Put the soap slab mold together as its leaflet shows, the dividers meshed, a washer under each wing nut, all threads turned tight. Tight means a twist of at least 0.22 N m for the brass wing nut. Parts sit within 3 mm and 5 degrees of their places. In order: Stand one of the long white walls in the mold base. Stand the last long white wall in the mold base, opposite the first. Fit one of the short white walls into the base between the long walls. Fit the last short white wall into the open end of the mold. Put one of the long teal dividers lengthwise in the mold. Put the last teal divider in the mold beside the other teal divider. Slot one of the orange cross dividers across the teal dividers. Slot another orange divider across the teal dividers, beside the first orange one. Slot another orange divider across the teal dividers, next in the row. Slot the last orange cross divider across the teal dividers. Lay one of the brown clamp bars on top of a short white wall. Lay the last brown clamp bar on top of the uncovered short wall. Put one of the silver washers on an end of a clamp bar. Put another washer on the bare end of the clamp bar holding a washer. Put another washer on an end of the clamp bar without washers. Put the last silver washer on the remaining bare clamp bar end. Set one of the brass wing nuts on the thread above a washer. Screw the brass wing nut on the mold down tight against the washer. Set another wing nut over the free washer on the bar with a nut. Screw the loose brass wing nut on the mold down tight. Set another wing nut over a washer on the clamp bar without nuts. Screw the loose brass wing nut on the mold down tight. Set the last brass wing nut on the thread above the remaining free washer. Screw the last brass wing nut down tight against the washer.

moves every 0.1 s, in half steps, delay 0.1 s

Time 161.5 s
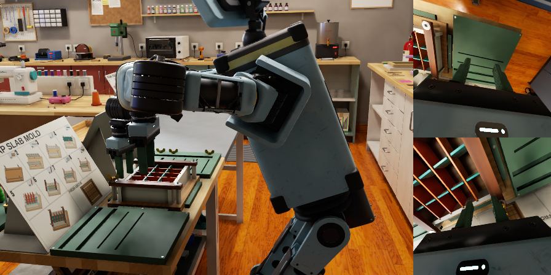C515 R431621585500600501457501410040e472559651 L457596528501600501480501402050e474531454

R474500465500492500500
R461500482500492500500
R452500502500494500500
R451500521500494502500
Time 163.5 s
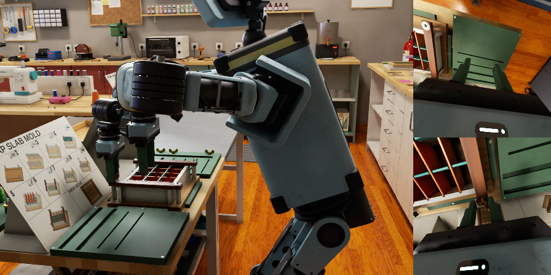C515 R422621580501600502481502402027e471559639 L457596528501600501480501402050e474531454

R501500496
hold
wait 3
R500500502
R500502502500498500473
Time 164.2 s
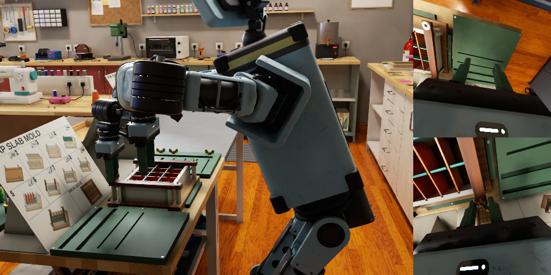C515 R422621579500600502481502402027e471559638 L457596528501600501480501402050e474531454

hold
hold
R500500500
R500500500498508500500
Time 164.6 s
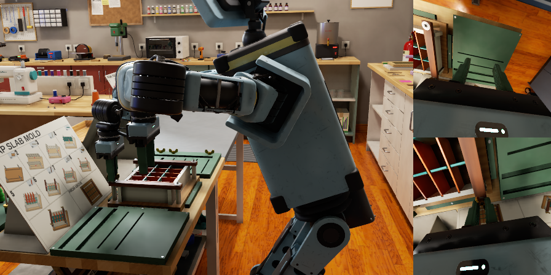C515 R422622579500600502482502402013e471559638 L457596528501600501480501402050e474531454

R500500500498546500500
R500500500500584500500
R500500500500602500500
R500500500500604500500
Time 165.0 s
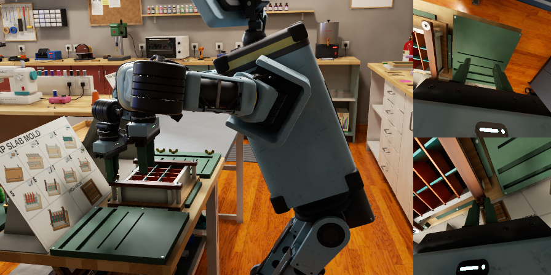C515 R422622579500600501451501413013e471559639 L457596528501600501480501402050e474531454

R500500500500606500500
R500500500500600500500
R500500500500564500500
hold
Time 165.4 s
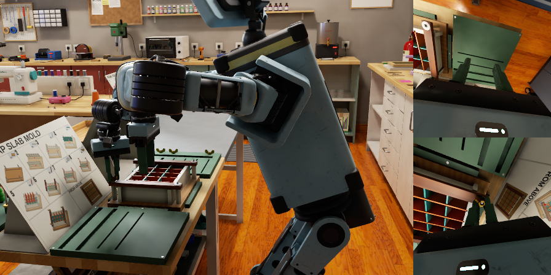C515 R422622579500600501404501471013e471560639 L457596528501600501480501402050e474531454

hold
hold
R498500500500504500513
hold
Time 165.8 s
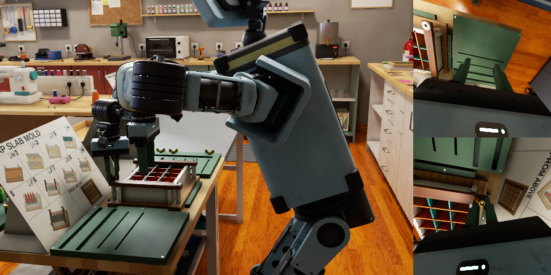C515 R422622579500600501402501480014e471560639 L457596528501600501480501402050e474531454

hold
R500500500
R500492500
R500480500
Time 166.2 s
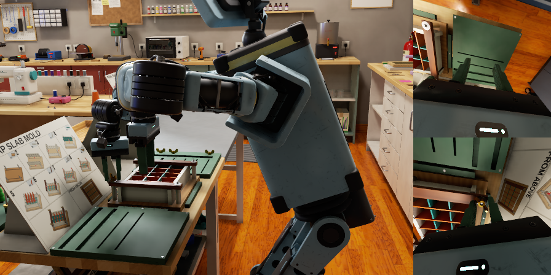C515 R422622579500600501402501482027e471560638 L457596528501600501480501402050e474531454

R508468510500496500500
R521458530500490500500
R533460551500486500497
R542476564500482500500
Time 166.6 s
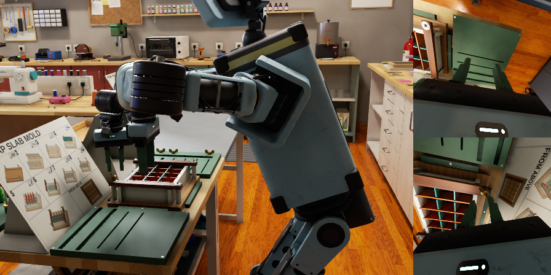C515 R425614584500600501403500477026e471557644 L457596528501600501480501402050e474531454

R548490572500478498500
R552496579500476498500
R555500584500474498500
R556502588500472498500
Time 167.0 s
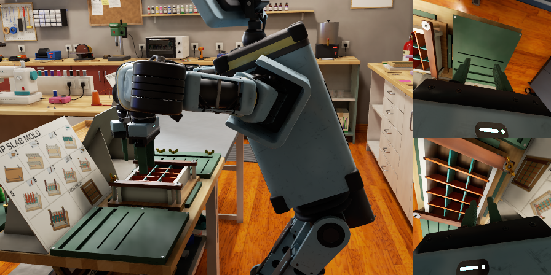C515 R436612600500600501408500461024e475555664 L457596528501600501480501402050e474531454

R558500591500472498500
R558500591500474498500
R560502591500472498500
R560502589500472498500
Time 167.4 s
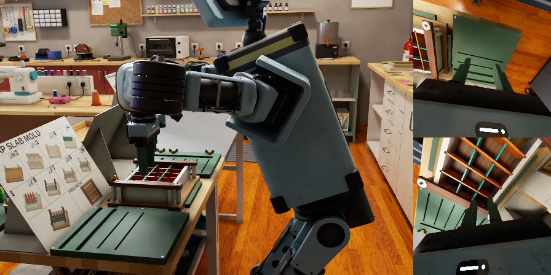C515 R448612620500600501418501443024e485555685 L457596528501600501480501402050e474531454

R558500591500472498500
R558500591500472498500e578490575
R558502591500472498500e585488571
R558502589500474500500e591492564
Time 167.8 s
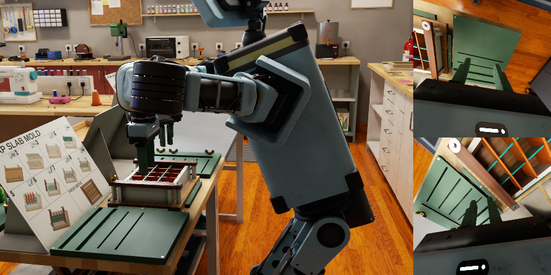C515 R461612640500600501432501427024e501554702 L457596528501600501480501402050e474531454

R558500591500474500500e599492558
R558500591500472498500
R556500588500472498500
R558502589500474498500
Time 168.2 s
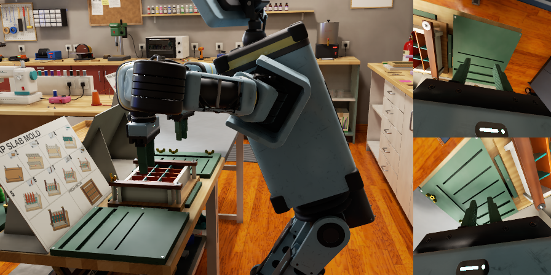C515 R474612660500600501449501414024e523552715 L457596528501600501480501402050e474531454

R558500591502474500500
R556500588502472500500
R555506586500472498500
R553516583500474498500
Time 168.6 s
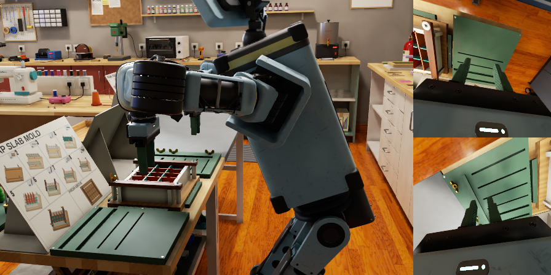C515 R486612679500600501468501405024e548551721 L457596528501600501480501402050e474531454

R546530571502480500500
R534544554502484500500
R520556536500490500500
R511564521500494500500
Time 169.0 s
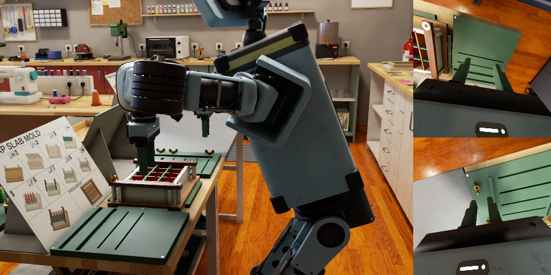C515 R495620693500600501482501402024e565549721 L457596528501600501480501402050e474531454

R506560510
R501544502
R500524500
R500510500
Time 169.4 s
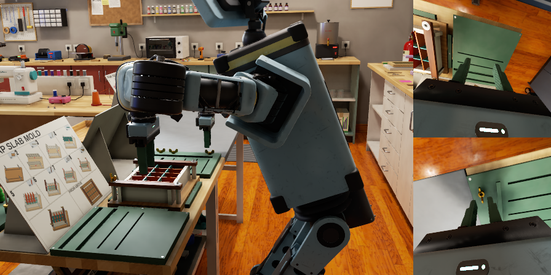C515 R496631695501600501483501401024e565550721 L457596528501600501480501402050e474531454

hold
hold
R505508497
R509516498
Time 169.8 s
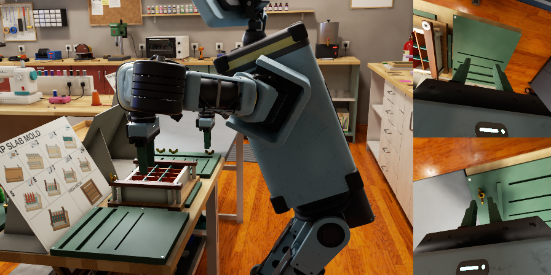C515 R497632695500600501483501401024e565551721 L457596528501600501480501402050e474531454

R511524499
R506526500500502500500
R502522499
R500512500
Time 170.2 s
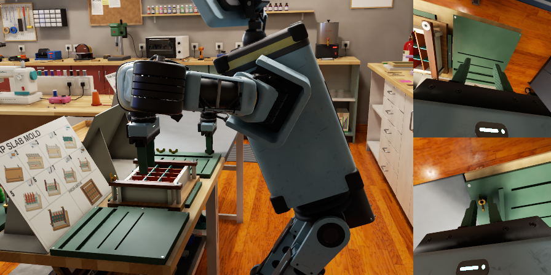C515 R498637695500600501483501402024e565551721 L457596528501600501480501402050e474531454

R500506500
R500502500
hold
R500500500500500500477
hold
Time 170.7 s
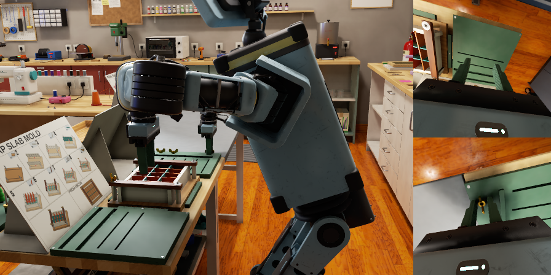C515 R498638695500600501483501402024e564552721 L457596528501600501480501402050e474531454

hold
hold
R500496500
R500486500
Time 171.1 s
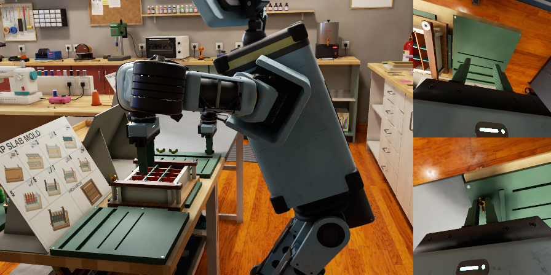C515 R498638695500600501483501402014e564552721 L457596528501600501480501402050e474531454

R499472498
R496450483
R492436465
R488444441
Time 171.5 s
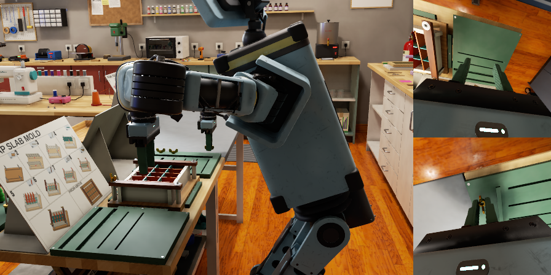C515 R498632693500600501483501402014e565550721 L457596528501600501480501402050e474531454

R483462418
R478478406e425514504
R477486402e409510500
R476490399
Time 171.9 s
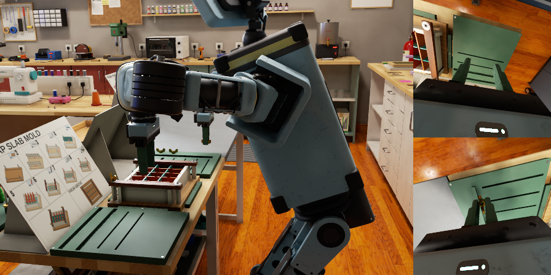C515 R494623677500600501483501402014e555552721 L457596528501600501480501402050e474531454

R477490395
R477490393499500498500
R477490395
R477490395e380510452
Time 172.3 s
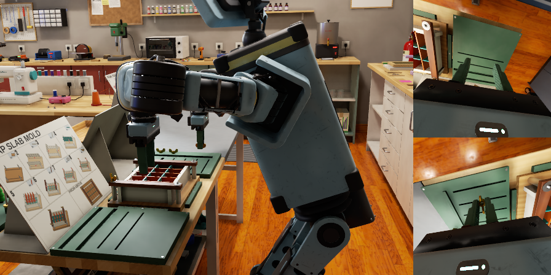C515 R489620654501600502482502402014e531555718 L457596528501600501480501402050e474531454

R479490396e383506440
R479490396e389508431
R477488395e398510421
R477488395e406508413
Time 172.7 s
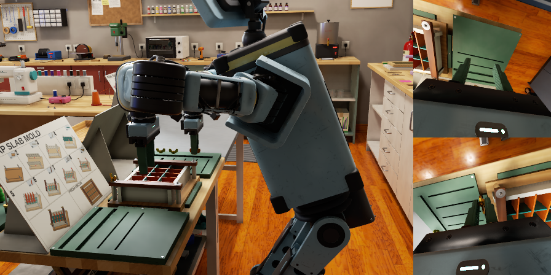C515 R484618631501600502482502402014e505558705 L457596528501600501480501402050e474531454

R477490395e416504409
R477490395498502501500
R477488395
R479488396500500500500
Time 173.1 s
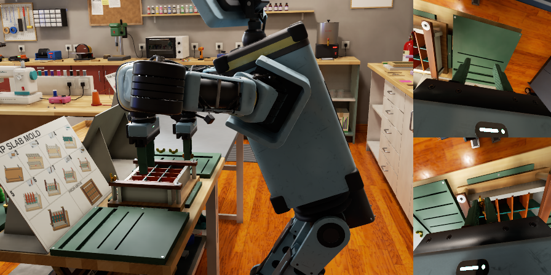C515 R479616608500600502482502402014e485559684 L457596528501600501480501402050e474531454

R478490398
R479492404
R481496413
R483504421
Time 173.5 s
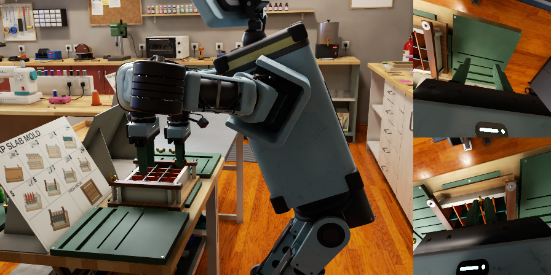C515 R474613585500600502482502402014e475559662 L457596528501600501480501402050e474531454

R484514432
R489522454
R495524478
R498516493
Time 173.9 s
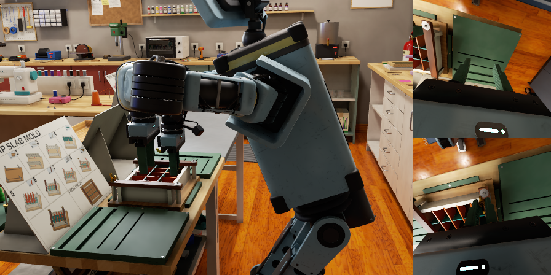C515 R471616571500600502482502402014e472561648 L457596528501600501480501402050e474531454

hold
hold
hold
R508502500498500500500
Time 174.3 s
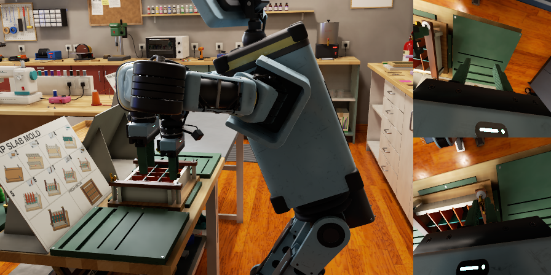C515 R471618570500600502482502402014e472562647 L457596528501600501480501402050e474531454

R515504498499498498500
R513506499
R506508500500498500500
R502510499
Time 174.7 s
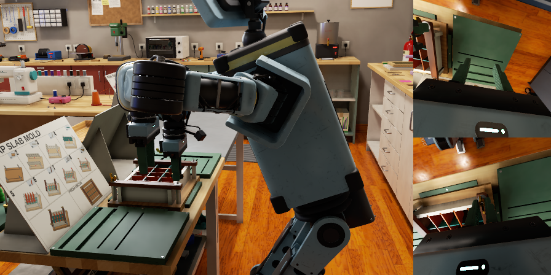C515 R473619569501600501483501402014e472563647 L457596528501600501480501402050e474531454

R500510500500506500500
R500506500500544500500
R500502500498582500500
R500500500498598500500
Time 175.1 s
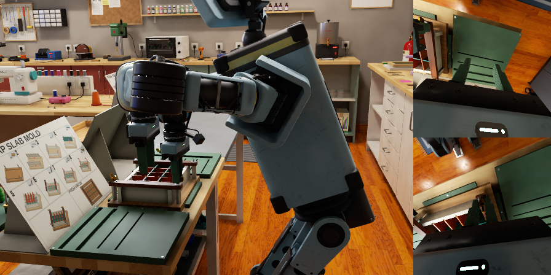C515 R473621569501600501461501408014e472564647 L457596528501600501480501402050e474531454

R500500500500596500500
R500500500500560500500
R500500500500520500500
R500500500500504500500
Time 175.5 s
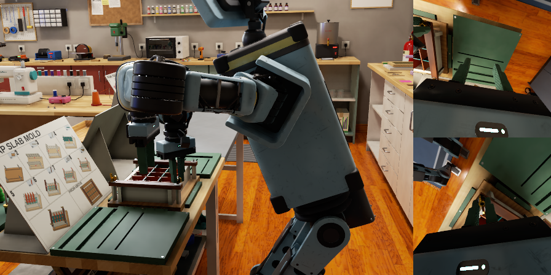C515 R473621569500600500419500442014e473567647 L457596528501600501480501402050e474531454

hold
hold
R500500500500500500526
hold
hold
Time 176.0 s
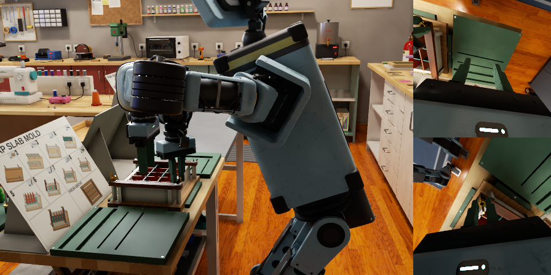C515 R473621569500600500418500442024e473567647 L457596528501600501480501402050e474531454

hold
R499500504
R495500521502496500500
R494498542501494502500
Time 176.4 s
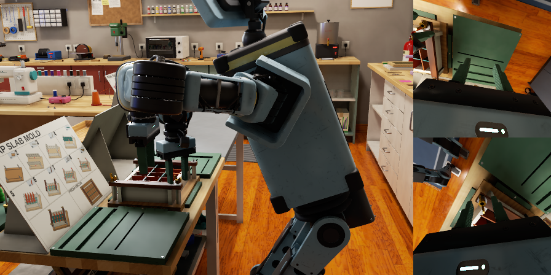C515 R473621570500600500418500442040e473567648 L457596528501600501480501402050e474531454

R507498547501494502500
R525500539500492500500
R536502519500492498500
R543502500502492499500
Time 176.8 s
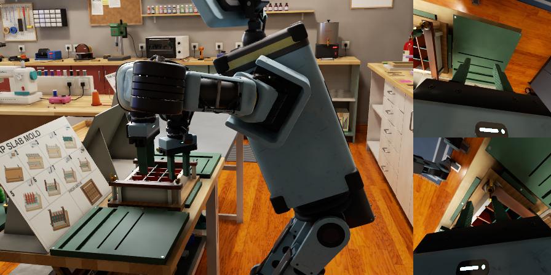C515 R475620578499600500421499438041e474567656 L457596528501600501480501402050e474531454

R542500482500492500500
R533500467500492500500
R518500459500492500500
R500500457500494500500
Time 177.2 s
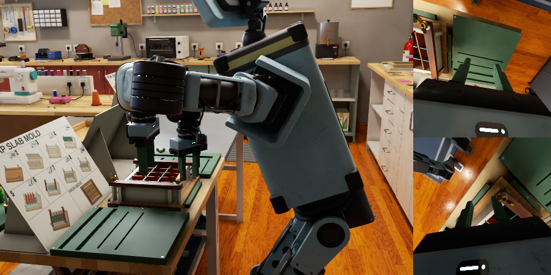C515 R483621576499600500425500434040e474568652 L457596528501600501480501402050e474531454

R478500464500494500500
R463500474500492500500
R458500496498492500500
R458500518498492500500
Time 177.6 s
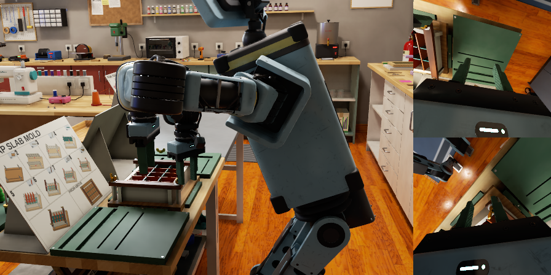C515 R480621568499600501429500430040e473567645 L457596528501600501480501402050e474531454

R462500536500494502500
R468500544501494502500
R491500545500492500500
R516500541500492500500
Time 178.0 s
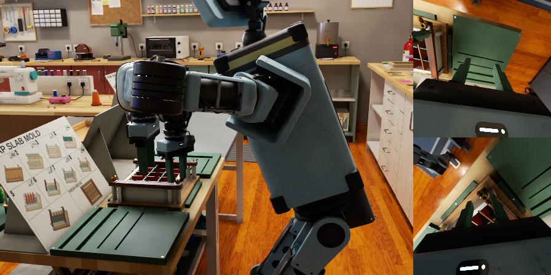C515 R472621574499600501433500426040e473566652 L457596528501600501480501402050e474531454

R534500527500494500500
R543502509502494499500
R544502488502492499500
R538500472500492500500
